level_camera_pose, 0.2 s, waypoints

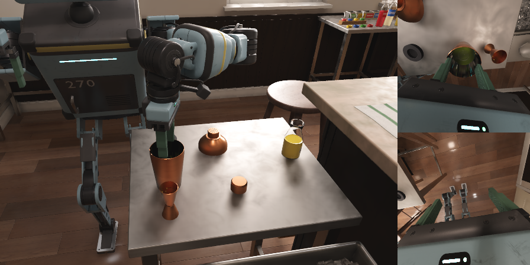R -486 299 666, 0 100 0, -98 0 -18, 110. L -72 407 574, 0 100 -1, -16 -1 -99, 56. Base. Camera 535, 0 55 84, 100 -1 0
R378575417500600500402500482110 L482602394500600499484499401056 B500500500

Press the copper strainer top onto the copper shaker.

L483599395500600500484500401056
